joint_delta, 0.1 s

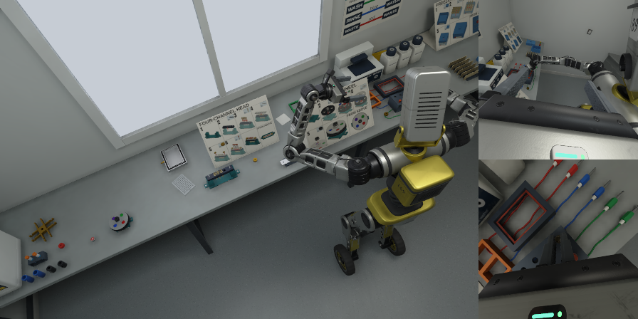R joints 42 55 -45 78 -137 66 48, 560 -464 88, 45 -25 -86, -50 -87 0, 11. L joints 72 38 -15 108 -56 82 -11, 346 97 559, -5 -97 -25, -100 5 3, 110. Torso joints 455. Base. Camera -499 737 1629, 55 -6 -83, -32 -94 -15

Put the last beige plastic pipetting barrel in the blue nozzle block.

R502527506514552481416489
